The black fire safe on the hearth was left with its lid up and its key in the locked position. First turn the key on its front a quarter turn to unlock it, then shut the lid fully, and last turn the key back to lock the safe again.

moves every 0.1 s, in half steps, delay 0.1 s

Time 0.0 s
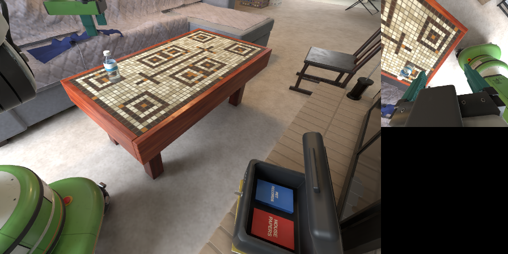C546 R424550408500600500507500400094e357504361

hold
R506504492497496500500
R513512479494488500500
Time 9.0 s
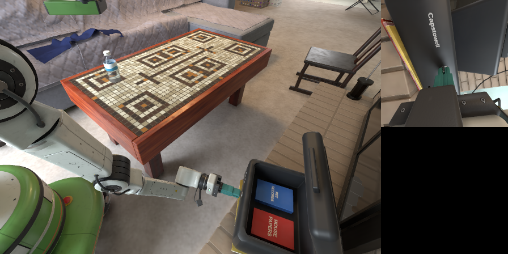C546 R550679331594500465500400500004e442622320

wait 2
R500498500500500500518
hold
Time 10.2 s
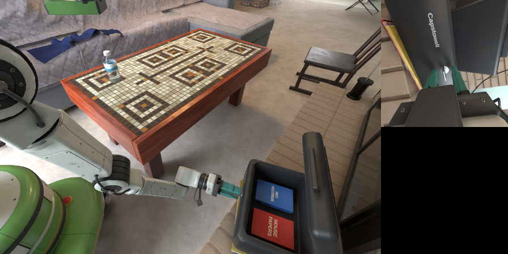C546 R549678331594500465500400499039e441622320

R458488517
R464472512501502507500
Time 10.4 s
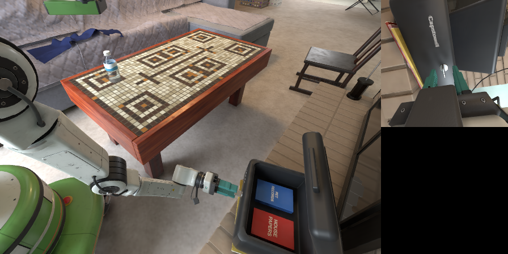C546 R544677334594501465500400499040e436623317

R477456508504504513500
R490436507507506519500
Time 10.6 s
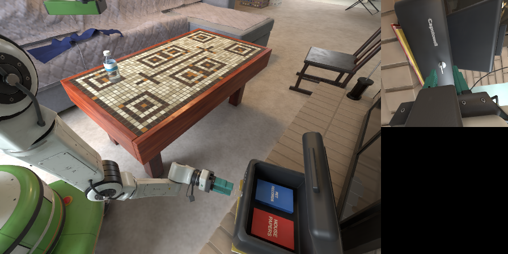C546 R541675334594502465502400499040e434624314

R500420503508508523500
R506412500509508527500
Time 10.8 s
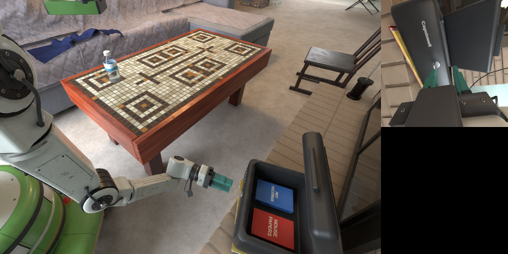C546 R540669335593509463508400496040e433625307

R510410499509506530500
R519410496509506530500
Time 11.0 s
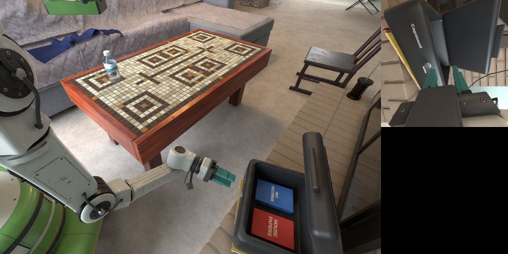C546 R541660335590519461518402493040e432625302

R526408495508506529500
R531410492508508529500
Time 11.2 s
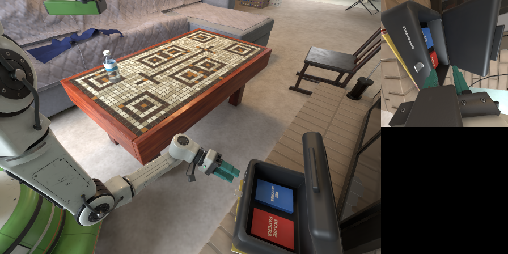C546 R542650335587531461529405489040e432625301

R536412488506508530500
R541414486506506530500e520482624
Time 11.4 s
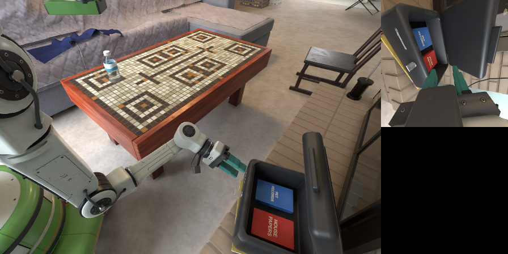C546 R545641335582541460539409485040e432625308

R546418484505506528500
R549424484505506528500
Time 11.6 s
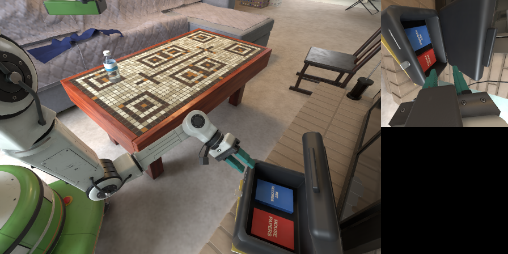C546 R551630333574553459550416481040e436621328

R554424482505506528500
R559428480505506528500
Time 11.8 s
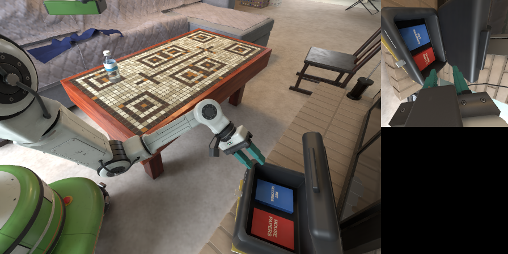C546 R555624331569560459557420479040e440618336

R564432481505506528500
R569436477506504530500
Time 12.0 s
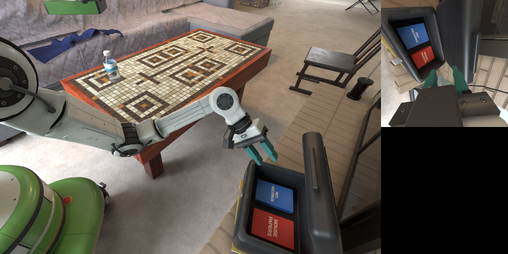C546 R561616330561568459565427476040e450610348

R571440477506504530500
R566452476503504527500
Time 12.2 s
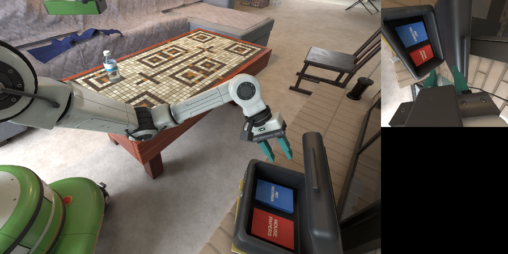C546 R570608326550577460574438473040e469595357

R554462482502502520500
R537476487502502514500
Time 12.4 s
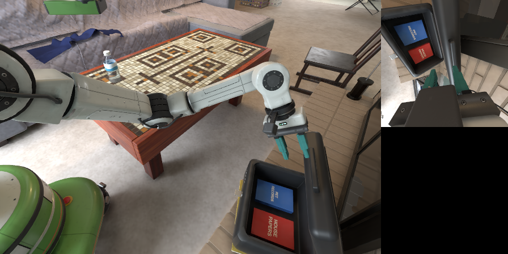C546 R576604325543581460578444471040e475590358

R521486494
R511494498500500503500
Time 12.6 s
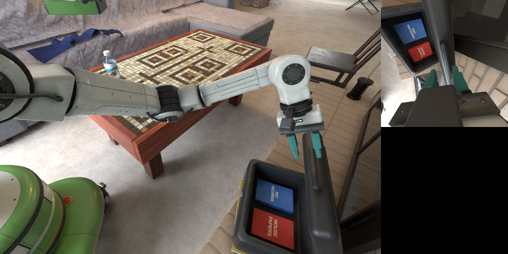C546 R580601323537584460581450470040e483583357

hold
hold
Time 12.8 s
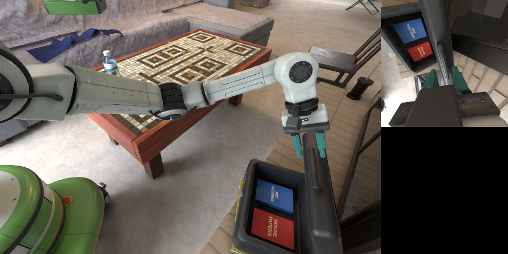C546 R581601323537584460581450470040e483582357

hold
hold
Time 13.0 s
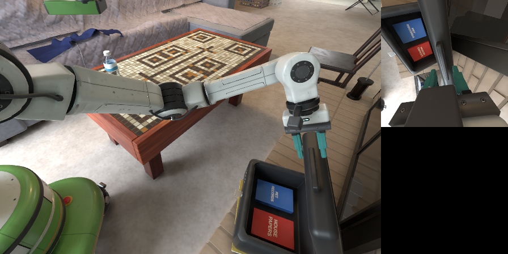C546 R581601323537584460581450470040e484582357

R507516496
R514532495e503502494
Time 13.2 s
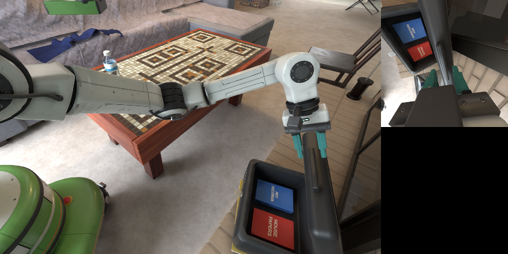C546 R582602323537584460581450470040e484582356

R519536493
R517530495501500499460
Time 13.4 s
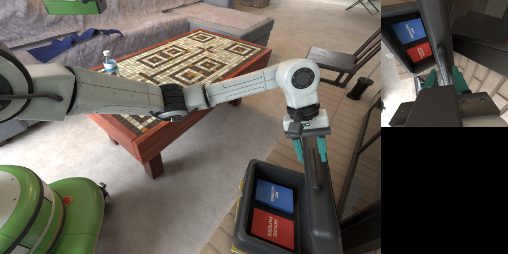C546 R583605322537584460581450470040e484582356

R513524493
R510518496
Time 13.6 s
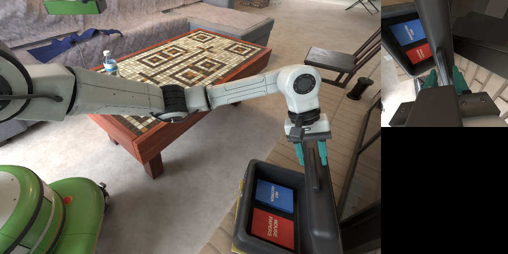C546 R585609321537584460581450470040e485583354

hold
hold
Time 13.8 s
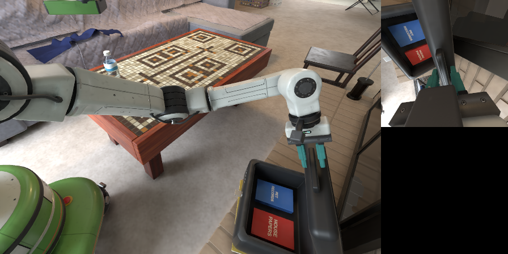C546 R586610321537584460581450470026e485583354

hold
hold
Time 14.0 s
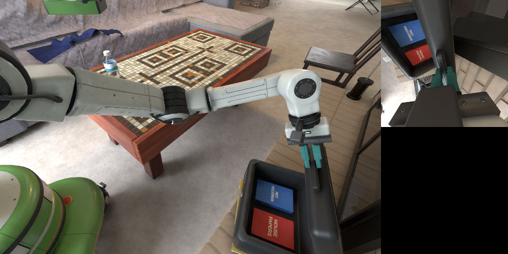C546 R586610321537584460581450470015e485583354

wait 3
R501498499
hold
hold
R483508505496500490500
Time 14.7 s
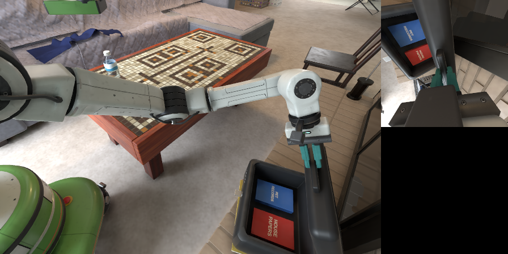C546 R586610321537584460581450470015e485583354

R463520513492500480500
R444534520490500471500
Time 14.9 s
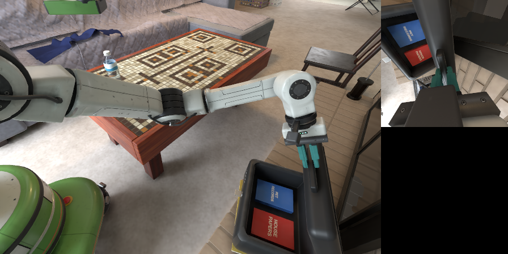C546 R584611322541582459579446471015e483585354

R436546522485500467500
R433554525485502464500
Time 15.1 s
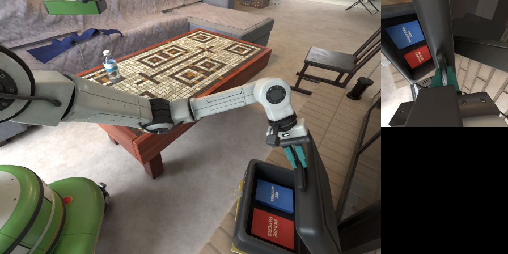C546 R578615324550575456572436473015e473594354

R436560522484500463500
R443564521485500464500
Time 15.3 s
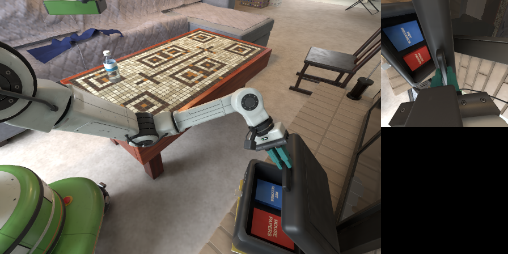C546 R571621327559565452563426476015e460605350

R447568520485500464500
R451574518486500461500
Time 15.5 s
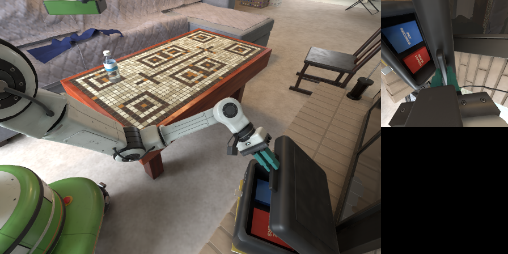C546 R563629330569552449550415482015e446616337

R457578516486500461500
R463580513487500463500
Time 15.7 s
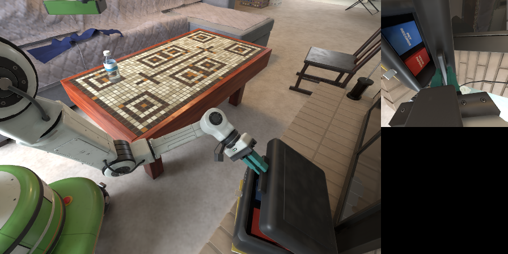C546 R558637331575539446537408486015e440621328

R469580510487500463500
R477574508488498467500
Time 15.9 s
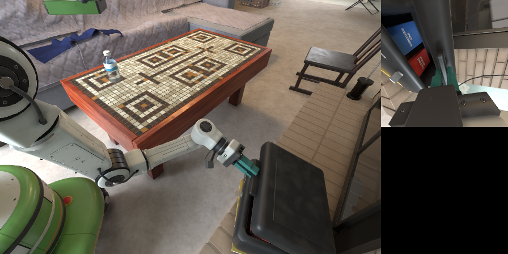C546 R555643332578529445528405490015e439621325

R486562505491498473500
R491548503492498480500
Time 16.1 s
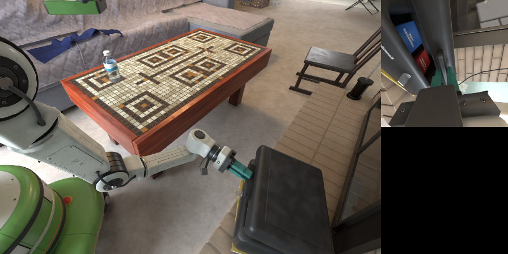C546 R552652334581516444515401495015e438622322

R496538501495500483500
R499526499496500487500
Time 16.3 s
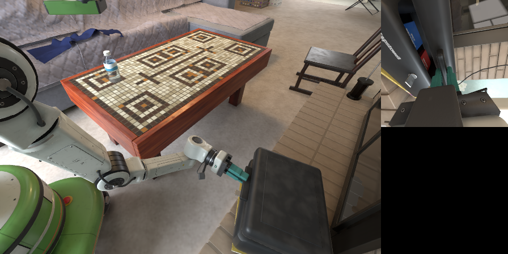C546 R552656334582511444510401496015e439622323

R501518499497500491500
R501512499497500494500
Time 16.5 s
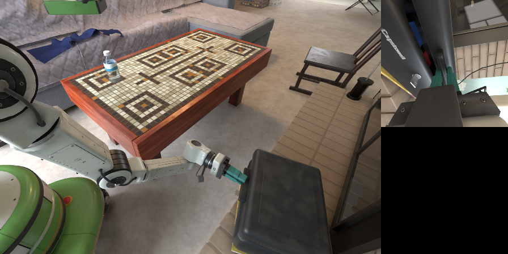C546 R551658334582506444506400498015e440621324

R501510499497500494500
R503508497499500496500
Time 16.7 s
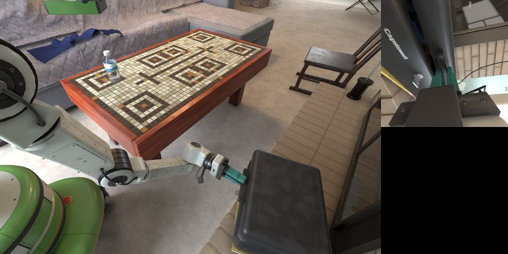C546 R551660334582504444504400499015e442621325

R503506497499500496500
R503506497499500496500
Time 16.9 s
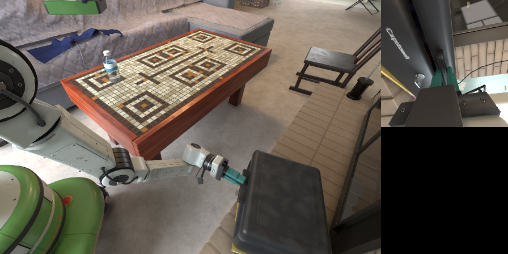C546 R551661334583503444503400499015e442621325

R503504497
R503504497500500497500
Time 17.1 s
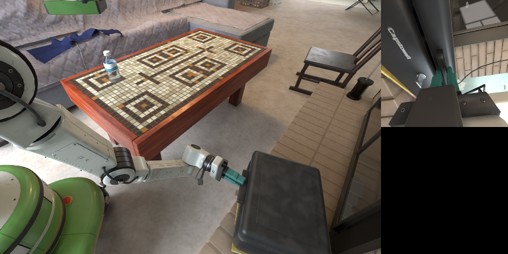C546 R551662334583501444501400500015e444620326

R503504497500500497500
hold
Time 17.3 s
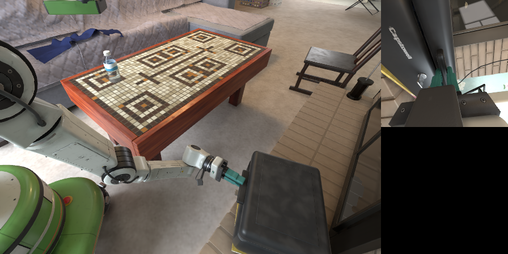C546 R551663334583500444500400500015e444620327

hold
hold
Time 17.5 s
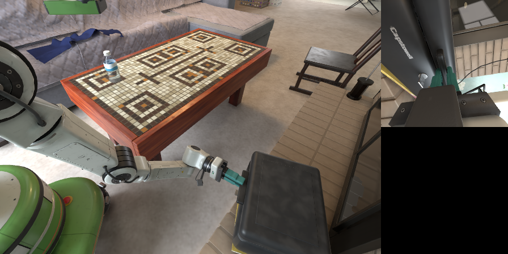C546 R551663334583500444500400500015e444620327

R503498497
R503500497500500500516
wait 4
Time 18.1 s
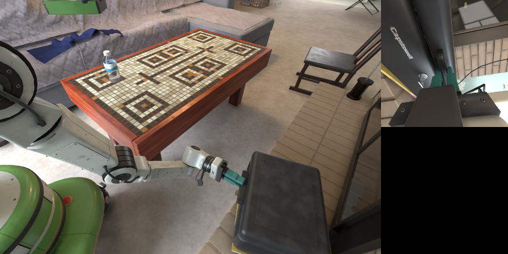C546 R551663334583500444500400500020e445620327

R501500499
R499500501
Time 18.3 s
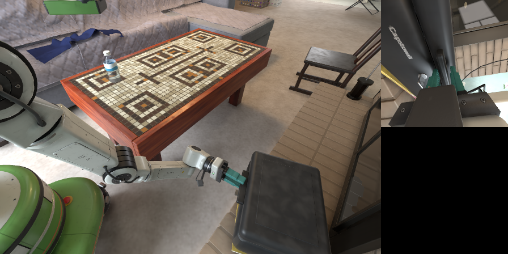C546 R551663334583500444500400500031e445620327

R484500507
R469500510
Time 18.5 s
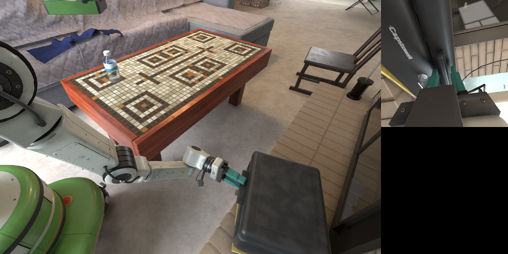C546 R551663334583500444500400500031e444620326

R461506512500496500500
R460514510500492500500
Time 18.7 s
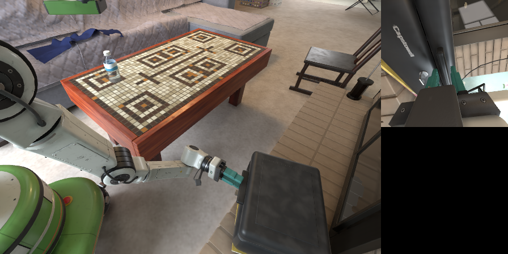C546 R547663336583500444500400500031e441621325

R469528505500486500500
R480540499500482500500
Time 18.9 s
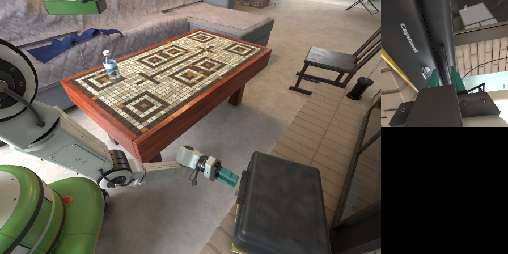C546 R543665336585500447500400500031e439622321

R492546491500480500500
R502544490500478500500
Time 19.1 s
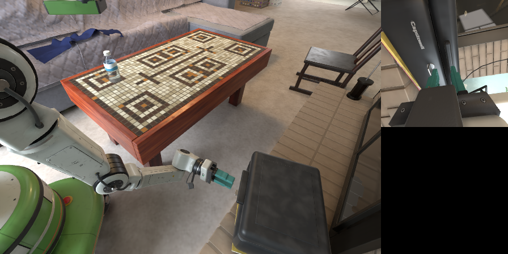C546 R541670336588500453500400500031e438623319

R513540488500480500500
R523532487500484500500
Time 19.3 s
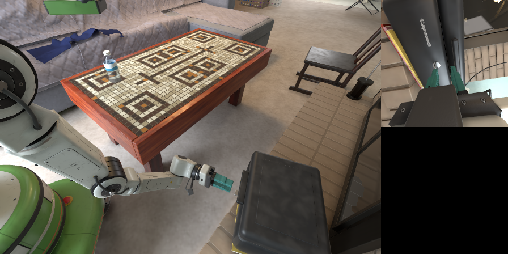C546 R541674335591500459500400500031e438623317

R530520485
R533508485500496500469
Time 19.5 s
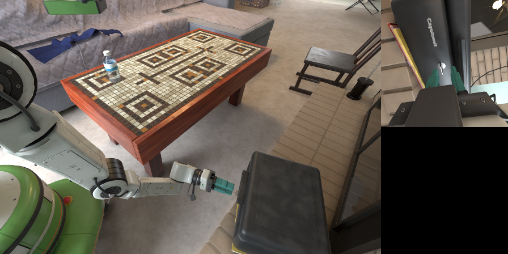C546 R544678333594500465500400500031e441623317

R529500490
R520498492
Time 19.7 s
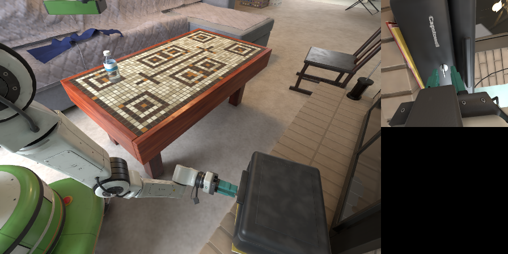C546 R547678332594500465500400500031e442622318

hold
R503500497
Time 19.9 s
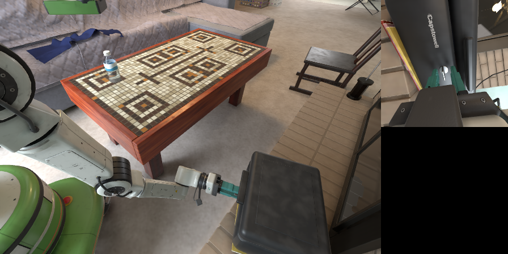C546 R549678332594500466500400500031e443622318

hold
hold
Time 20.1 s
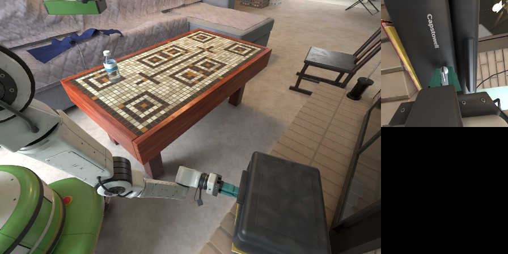C546 R550678331594500466500400500011e443622318

hold
hold
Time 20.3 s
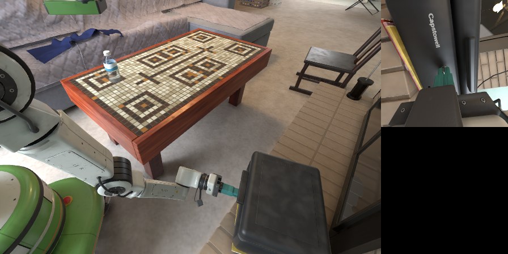C546 R550679331594500466500400500004e444622318

hold
hold
R499494501486500505500
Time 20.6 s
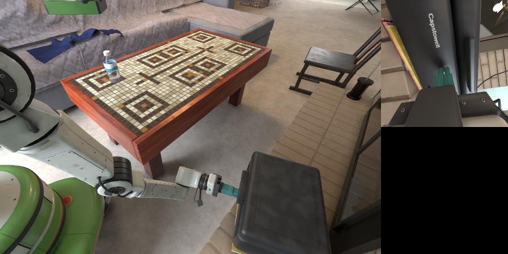C546 R550679331594500466500400500004e444622318

R499494501469500510500
R499496501453500517500
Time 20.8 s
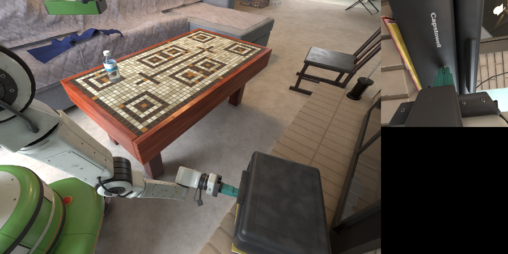C546 R550679331594500466503400507004e443622318

R500496500440500521500
R500496500431500523500e494500505
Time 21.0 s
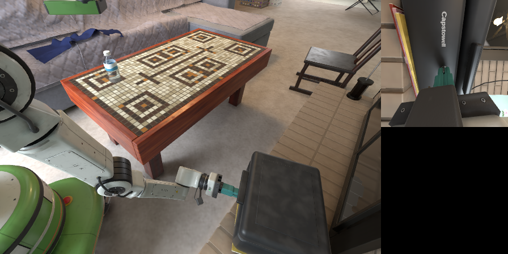C546 R550679331594500466512406531004e443622318

R500496500428500526500
R499496501427500525500
